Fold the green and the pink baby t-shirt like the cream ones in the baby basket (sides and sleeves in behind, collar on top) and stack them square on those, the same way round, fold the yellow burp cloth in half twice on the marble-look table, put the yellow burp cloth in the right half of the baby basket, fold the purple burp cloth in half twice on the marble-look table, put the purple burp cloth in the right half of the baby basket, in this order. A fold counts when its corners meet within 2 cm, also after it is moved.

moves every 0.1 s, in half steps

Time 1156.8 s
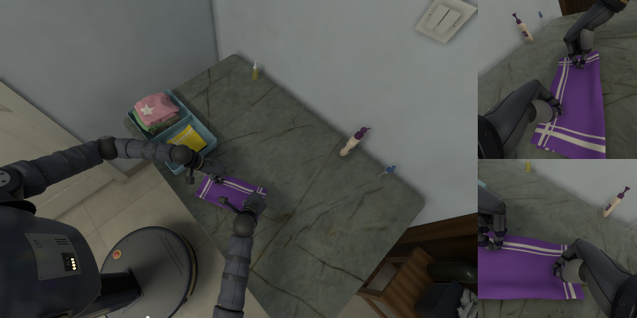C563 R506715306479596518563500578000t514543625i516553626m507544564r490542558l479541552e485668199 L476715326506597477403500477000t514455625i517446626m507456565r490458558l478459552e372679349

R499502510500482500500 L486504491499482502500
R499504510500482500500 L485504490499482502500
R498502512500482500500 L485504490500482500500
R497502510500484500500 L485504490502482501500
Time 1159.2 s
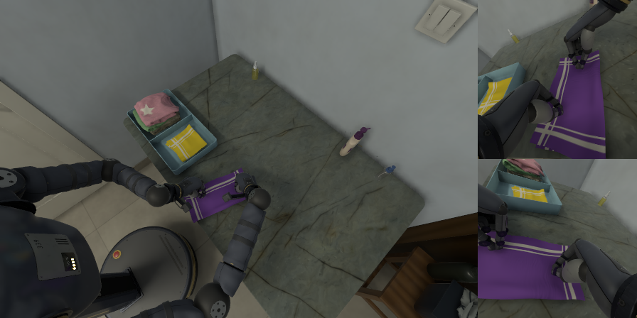C563 R495715320473596496486500599000t514543625i516553626m507544564r490542558l479541552e482666226 L460715312521597488449500414000t514455625i517445626m507456565r490458558l478459552e369695333

R484500513500484500500 L486506486500482503500
R483502511500482500500 L486506486499482502500
R483502511500482500500 L486506488500482500500
R484500510500484500500 L488506490500484503500
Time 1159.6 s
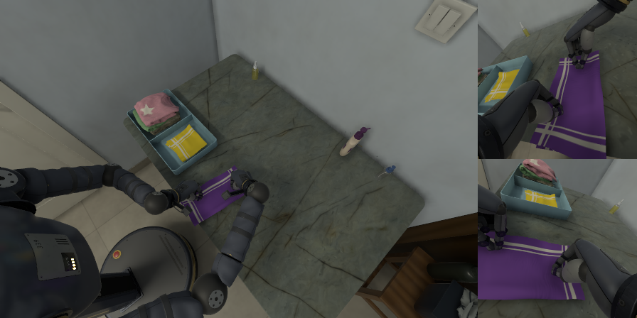C563 R491715323473596493473500596000t514543625i516553626m507544564r490542558l479541552e480665232 L457715310523597491461500408000t514455625i517445626m507456565r490458558l478459552e370697328

R485500508500488500500 L491506489500486503500
R488502505500490500500 L494506492499490502500
R492502504500492500500 L494506495499492502500
hold
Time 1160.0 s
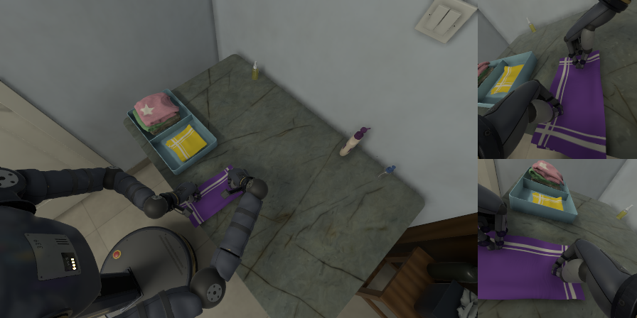C563 R489715324474596491466500594000t514543625i516553626m507544564r490542558l479541552e479664235 L456715309523597492468500405000t514455625i517445626m507456565r490458558l478459552e371698325

L498506499
hold
hold
R498500499 L497506497
R495500496 L494506495
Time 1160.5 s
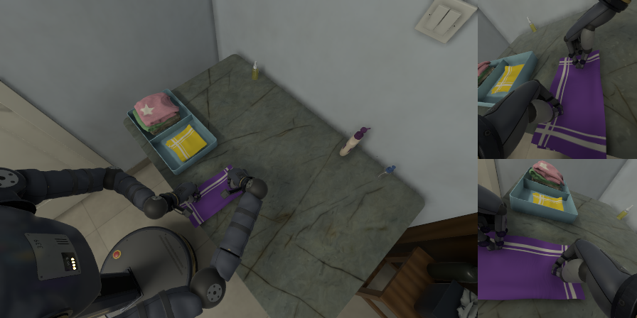C563 R489715323474596491466500594000t514543625i516553626m507544564r490542558l479541552e479664235 L456715308523597492469500405000t514455625i517445626m507456565r490458558l478459552e371699325

R494502495 L492506494
R494502495 L492506494
hold
R498502499
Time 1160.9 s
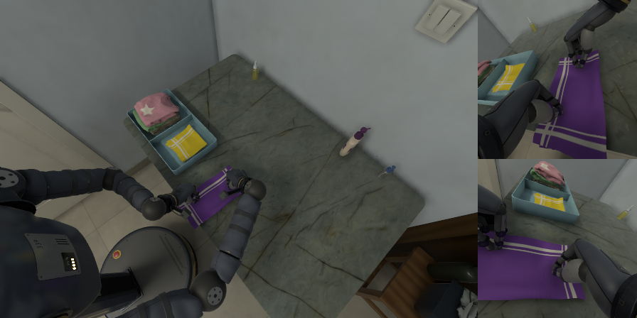C563 R487715323474596491466500594000t514543625i516553626m507544564r490542558l479541552e480665233 L455715308523597492469500405000t515455625i517445626m507456565r490458558l478459552e371699325

hold
hold
R501494498 L497498500
R503484497 L497490500
R503476497500502500500 L497482503503502500500
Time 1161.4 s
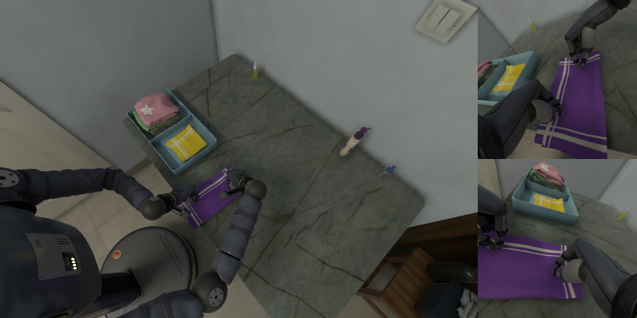C563 R488713322474596491466500594000t514543625i516553626m507544564r490542558l479541552e480665233 L454713308523597492468500405000t514455625i517446626m507456565r490458558l478459552e371699325

R502474494501506498500 L496478505
R502476488504514498500 L493480505504506498500
R500480482506522500500 L490482505507508498500
R499488486 L495490503t501495498i500508497m500500501r500500501l501501501
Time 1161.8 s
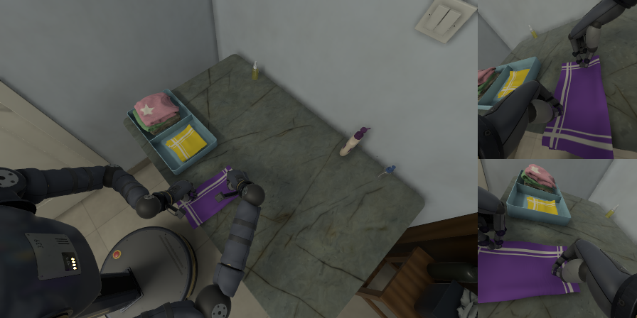C563 R488708319474597497477497597000t514543625i516553626m507544564r490542558l479541552e483665225 L453709309523597495464504407000t514456625i517446626m507456565r490458558l478459552e371698327

R500496494503504500500 Lm500500502r500501501
Rt502505498i501495498 Lt501497498i500505498r500501502l501501502
Rt502504498i501496499m500500502r500500501l500499501 L499500502i501505498m500500502
R500498497500502500500t502504498 L497498500500502500500
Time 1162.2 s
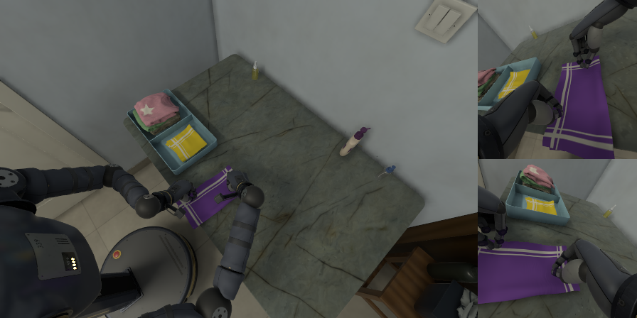C563 R488708319474597498478497597000t514543624i517554626m507544565r490542558l479541553e483666223 L453709309523597495464504407000t514457624i516446626m507456567r490458560l479460554e371698327

R496492483503512500500t501498500i500501500m500500502r500500502l500500502 L493494502504506498500t501502500i500499500m500501503r500500502l500500502
R491486467504522498500t501487500i499511500m500500506r500500503l500500503 L488488505507508498500t501513501i499489501m500501505r500500503l500500503
R488484456507526498500t501480500i499517500m500500506r500498506l500499503 L485486506510510498500t501520500i499483500m500500506r500499504l500500503
R483484452507526498500i498516500m500500503 L485488506510510498500t501518500i499484500r500500502
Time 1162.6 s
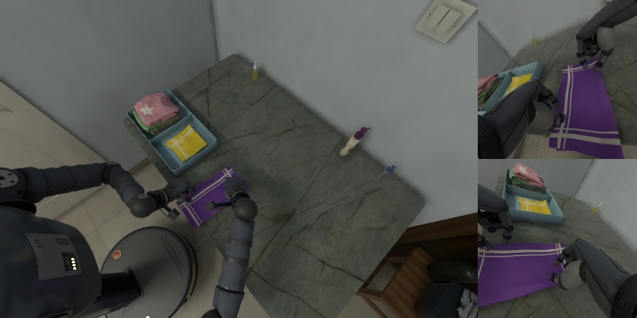C563 R486705312476597506494493600012t515529625i516566626m507544571r490541563l478540556e485668211 L450707310525597499458510410011t515471625i516434626m507457573r490458563l478460557e368697330

R479488451507526498500m500500502l500500502e506500416 L484490507508510496500r500500502l500500502
R477490449508526499500m500500502r500500502l500500502 L482490506507510498500t500504500e482492524
R476492451508526499500 L481492505508510499500r500501501
R476492454507526498500m500500502 L482494503510510498500i500501500r500501501l501501501
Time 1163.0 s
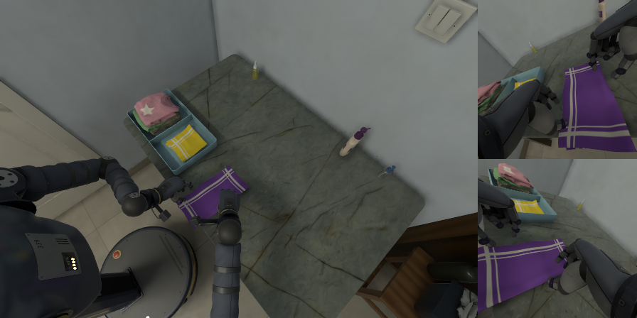C563 R481703301480597516514487598021t515522624i515572626m507544573r490540566l478540558e485668192 L446705312526596503452516414021t515478625i515428626m507456574r490459565l478460559e365695335

R475496458506526500500l501500501 L485496503508510496500t500499500
R475498461507526498500 L486498501508510496500r500501501
R476500467511522496500 L486500498511510493500
R475502468514520493500l500499501 L486500498512510492500
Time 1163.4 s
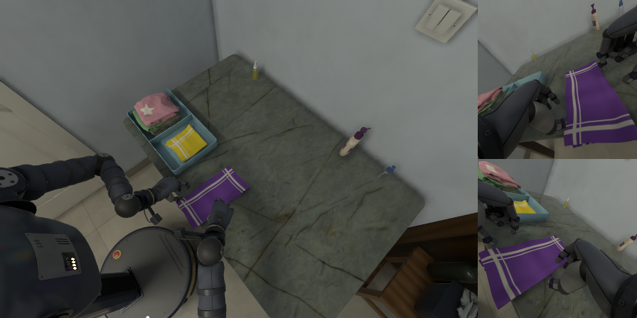C563 R476702293486595526531479593021t515522624i515572626m507544574r490540566l479540559e481669180 L443704312531595508446525420020t515477625i515429626m507456574r490460566l479461560e360695338

R475502471516520490500 L484500497513510490500
R475502471516518490500 L483502496515508489500
R474502472516518490500 L484502494513508488500
R475504474517518489500 L484502494513510488500
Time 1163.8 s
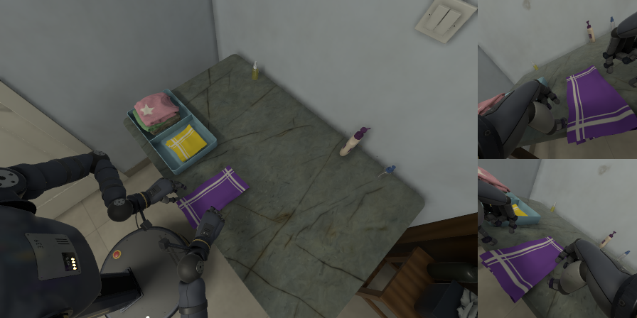C563 R471702288498592540542465584021t515522624i515572626m507544574r490540566l479539560e474674169 L440704311540590516443538427020t515477625i515429626m507456574r490460566l479461560e353694341

R475504474517518489500t500501500 L483502496515510489500e471492515
R475504474517518489500 L482502493515508489500e476492513
R477504475517518489500 L484502491513508488500e474494509
R477506475517518489500 L484502491513510488500e472496508
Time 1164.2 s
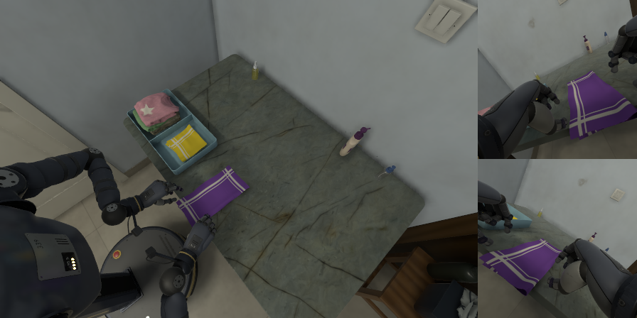C563 R466703282512585551549450571020t515523624i515572626m507544574r490540566l479539560e462682161 L436704310549584522443551436020t515477625i515429626m507456574r490460566l479461560e347693343

R477506478517520489500 L484504491515510489500e474498507
R477506481517520489500e424540478 L484504491516508487500e475498505
R477506481516514487500e423530477 L483504489516508484500e475496505
R477508481517510486500e415526473 L483506489514508483500
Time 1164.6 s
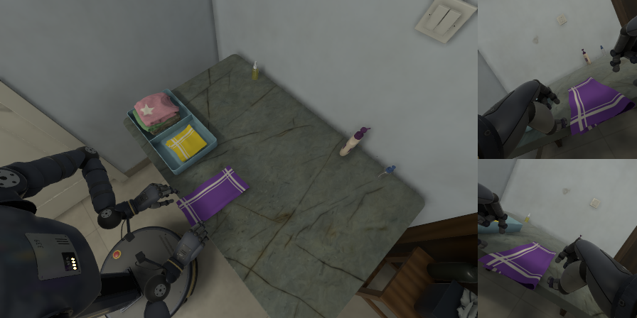C563 R461704278526576560552437558020t515523624i515572626m507544574r490540566l479539560e445690155 L433705308559575528445564446020t515477625i515429626m507456574r490460566l479461560e342692345

R474512484521508484500e406522475 L483510486513508482500
R475516487521504484500e396520478 L483514483514508480500
R475518489520502483500e391518487 L484518481515508479500
R476522491519504484500e405512495 L486520483512508479500
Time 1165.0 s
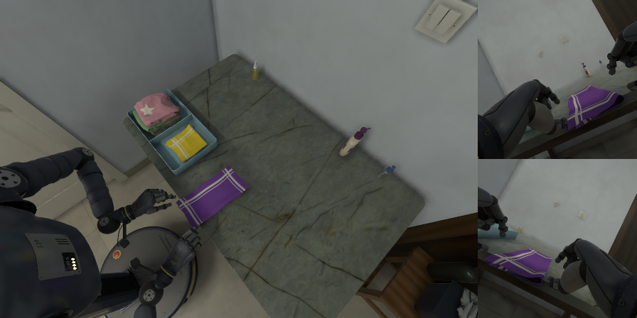C563 R456707275536562569546423545020t515523624i515572626m507544574r490540566l479539560e423695151 L430708304572562532453577457020t515477625i515429626m507456574r490460566l479461560e337692344

R477526493519504484500e443506499 L487522484512508479500
R476528498519502484500 L489526485515508479500
R477528502521498484500 L493530486515508479500
R482526506521494484500 L496530489512510479500
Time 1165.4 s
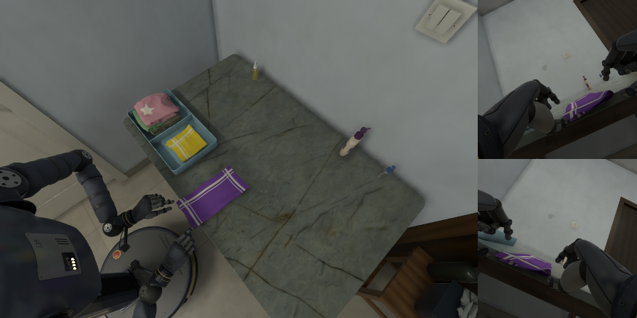C563 R451713275543547577537413532020t515523624i515572626m507544574r490540566l479539560e418696151 L428713301583546533464588469020t515477625i515429626m507456574r490460566l479461560e334694342

R485528508520490486500 L499530492511510481500
R487528510517490489500 L501530493510510482500
R489524509513492490500 L502524494506506487500
R492518506508496494500 L501518496505504491500
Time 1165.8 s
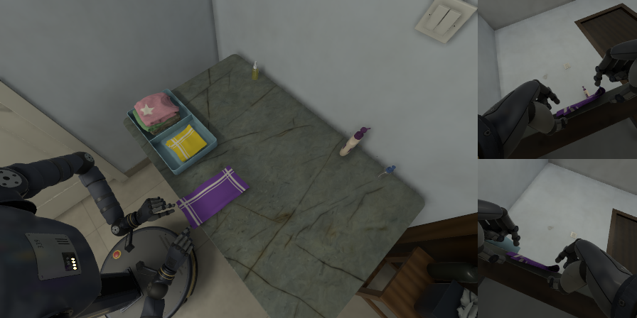C563 R448718277541533585527407524020t515523624i515572626m507544574r490540566l479539560e426698155 L429718299589533530473593477020t515477625i515429626m507456574r490460566l479461560e336695340

R495510503504498495500 L500510497
R499502502
L500500500500500500500
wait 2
L502500501
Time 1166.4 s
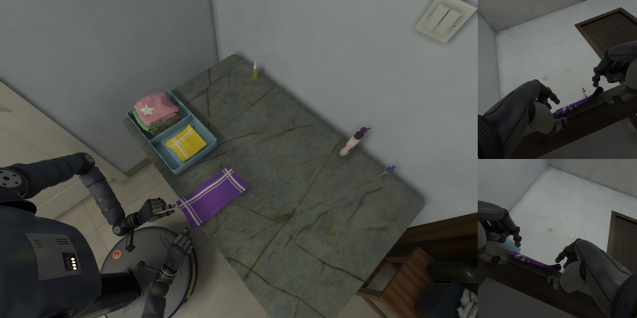C563 R448719278541532585525406523020t515523624i515572626m507544574r490540566l479539560e427698157 L429719299590532530474594478020t515477625i515429626m507456574r490460566l479461560e336696340

L502500504
L501500508499500502500
L501498511
L502496513497500500500
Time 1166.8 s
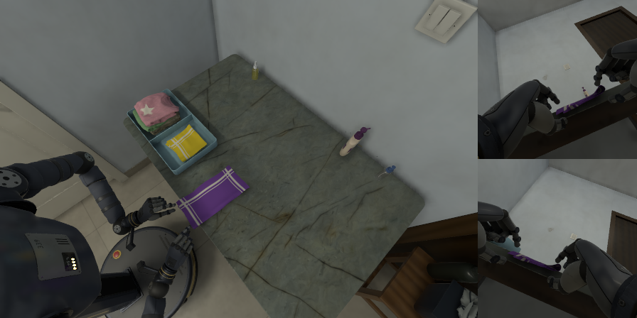C563 R448719278541532585526406523020t515523624i515572626m507544574r490540566l479539560e427698157 L429719301590533530474594477020t515477625i515429626m507456574r490460566l479461560e336695341

L505496512496500502500
L505496512
L507496511499500502500
L509498511
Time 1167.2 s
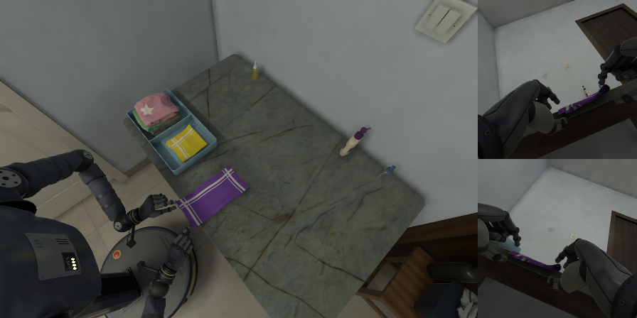C563 R448719278541532585526406523020t515523624i515572626m507544574r490540566l479539560e427698157 L430718303589534529472593475020t515477625i515429626m507456574r490460566l479461560e336694342

L509498511
L509498511
L511498509
L511498509
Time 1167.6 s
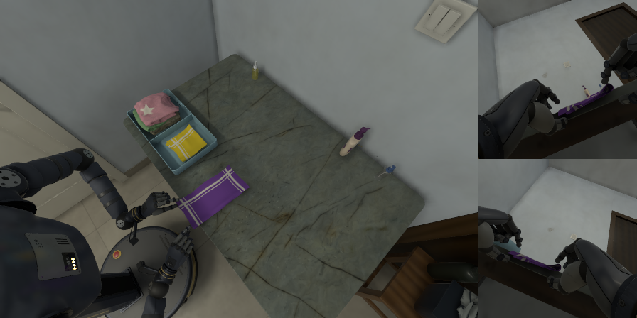C563 R448719278541532585526406523020t515523624i515572626m507544574r490540566l479539560e427698157 L433718305589534529472593475020t515477625i515429626m507456574r490460566l479461560e336693343

L511496509e511492509
L511496509
L509496508
L508492506
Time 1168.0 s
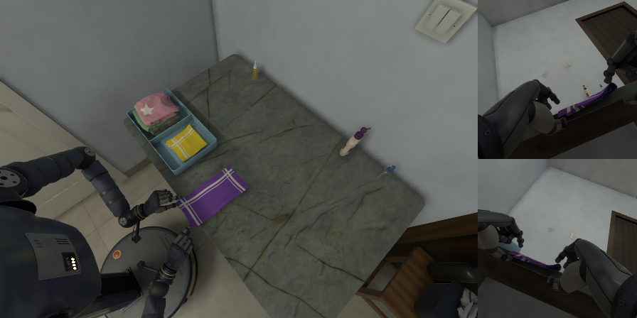C563 R448719278541532585526406523020t515523624i515572626m507544574r490540566l479539560e427698157 L435717307589534529472593475020t515477625i515429626m507456574r490460566l479461560e338692345

L506488505
L503486503
L502486501
L502486501
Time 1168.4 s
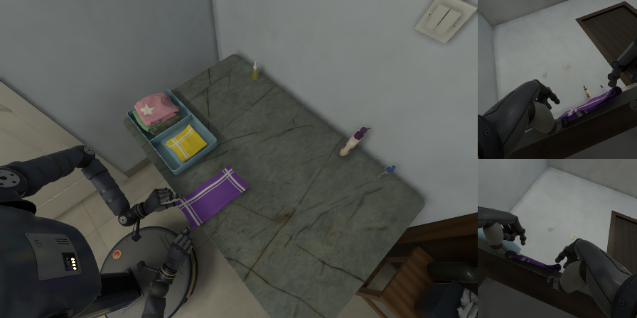C563 R448719278541532585526406523020t515523624i515572626m507544574r490540566l479539560e427698157 L436714308589534529472593475020t515477625i515429626m507456574r490460566l479461560e338691346

L500486500
L501486498
L505488497
L507490495
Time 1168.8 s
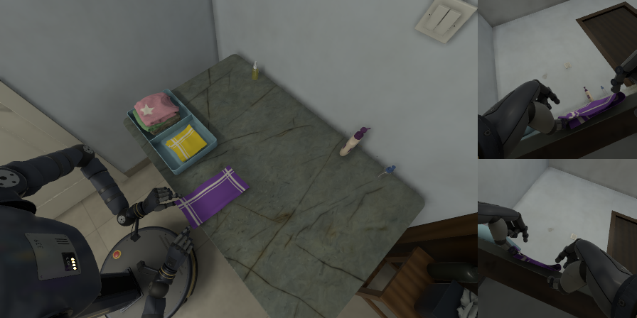C563 R448719278541532585525406523020t515523624i515572626m507544574r490540566l479539560e427698157 L436711308589534529472593475020t515478625i515429626m507456574r490460566l479461560e338690346

L508490494
L511492493
L511494491
L509496492
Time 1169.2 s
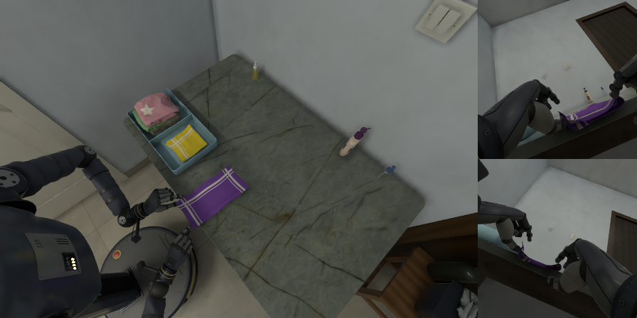C563 R448719278541532585526406523020t515523624i515572626m507544574r490540566l479539560e427698157 L438710306589534529472593475020t515478625i515429626m507456574r490460566l479461560e340691345

L510498495
L508498496
L505500497
hold
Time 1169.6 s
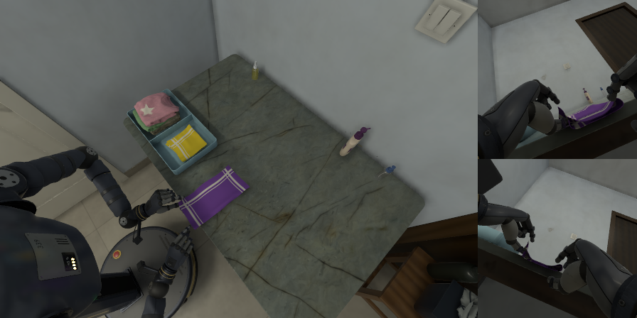C563 R448719278541532585526406523020t515523624i515572626m507544574r490540566l479539560e427698157 L440709305589534529472593475020t515477625i515429626m507456574r490460566l479461560e341692345

hold
L500498500
L500496503
L500494503
